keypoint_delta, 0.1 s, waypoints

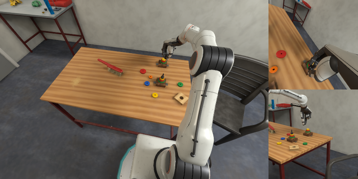R 271 615 783, 0 100 -2, -32 2 95, 16, tips 21 45 177, 34 83 178, 9 83 178, -14 60 80, -31 59 73. Base. Head 12 54. Camera 772, 0 81 58, 100 0 0

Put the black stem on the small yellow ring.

R502508526498501519504499492t501514496i499494498m500493497r500500500l501500500 B500500500
